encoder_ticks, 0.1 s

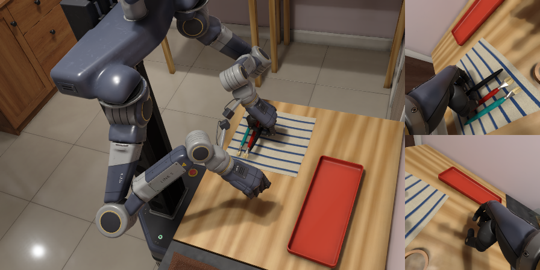R joints 82 44 -96 131 31 -81 44, 392 -182 65, 0 17 -98, 100 -2 0, 11, tips 17 29 107, 18 65 108, 7 43 74, -10 40 66, -21 39 60. L joints 25 40 -83 120 17 -113 63, 344 49 35, -19 11 -98, -98 6 20, 2, tips 18 -34 106, 19 -56 108, 7 -45 65, -10 -41 58, -21 -41 52. Torso joints 504. Base. Camera 655 -783 1027, -37 57 -73, 91 38 -16
2980,2549,959,3539,2404,1123,2547,11,17,29,107,18,65,108,7,43,74,-10,40,66,-21,39,60,2329,2503,1105,3417,2244,760,2764,2,18,-34,106,19,-56,108,7,-45,65,-10,-41,58,-21,-41,52,504,0,0,2048

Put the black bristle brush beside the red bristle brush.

2980,2549,959,3539,2404,1124,2547,11,18,28,107,18,65,108,6,43,74,-10,41,66,-21,39,60,2324,2480,1084,3411,2213,744,2801,0,18,-38,105,19,-52,106,7,-45,65,-11,-42,57,-21,-41,52,504,0,0,2048
